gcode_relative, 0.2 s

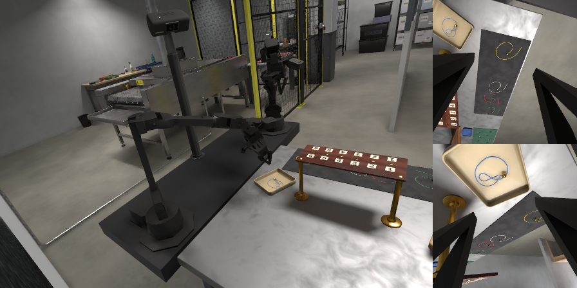R 295 -95 133, 23 37 -90, -81 59 3, 66. L 270 107 329, 4 5 -100, 3 100 5, 66. Camera 696 -799 616, -61 66 -43, 78 60 -18

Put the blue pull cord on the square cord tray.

T1 G91 G1 X-5.6 Y-7.8 Z8.7 A0.1 B0.0 C0.2 S66.0
